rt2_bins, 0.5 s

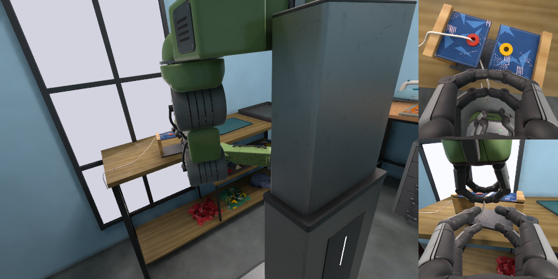R 581 35 892, 99 16 -4, 16 -99 0, 23, tips 18 -19 146, 18 19 146, -18 19 146, -18 -20 146. L 657 55 914, 50 4 -87, 7 -100 0, 0, tips 18 6 131, 18 -5 132, -18 -6 132, -18 7 132. Base. Camera -326 384 1290, 83 -42 -38, -49 -87 -11

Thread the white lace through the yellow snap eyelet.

0 128 128 128 128 128 128 209 128 128 128 128 128 128 128 128 128 128 128 128 141 125 174 129 120 128 255 128 128 128 128 128 128 128 128 128 128 128 128 128 128 128
